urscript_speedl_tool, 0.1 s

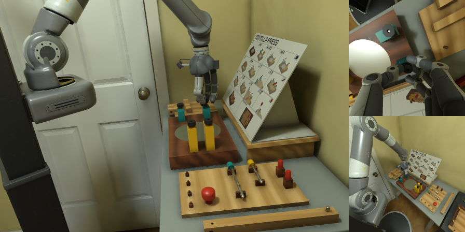R 82 338 1023, 0 100 0, 44 0 90, 20, tips 0 -20 175, 30 7 174, 0 24 178, -30 8 174. Base. Camera 461, -4 36 93, 99 11 0

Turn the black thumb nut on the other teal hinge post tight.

speedl(in_tool([-0.002, 0.006, 0.007, -0.04, 0.04, 2.17]), a=5)
rq_move(246)
set_thumb([0.000, -0.033, 0.013])
set_index([0.000, 0.024, 0.003])
set_middle([0.000, 0.020, 0.010])
set_ring([0.000, 0.016, -0.003])
set_base([0.000, 0.000, 0.00])
